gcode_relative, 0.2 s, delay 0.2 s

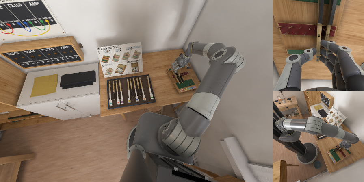R 751 -64 79, 5 11 -99, -53 85 7, 7, tips 0 -17 176, 30 14 178, 0 13 178, -30 13 178. Base. Camera 0 172 918, 42 11 -90, 25 -97 0

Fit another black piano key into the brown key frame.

G91 G1 X0.0 Y0.0 Z0.0 A0.0 B0.0 C0.0 S14.5
M100 (thumb) 0.0 -1.6 0.1
M100 (index) 0.0 1.6 0.1
M100 (middle) 0.0 1.6 0.1
M100 (ring) 0.0 1.6 0.1
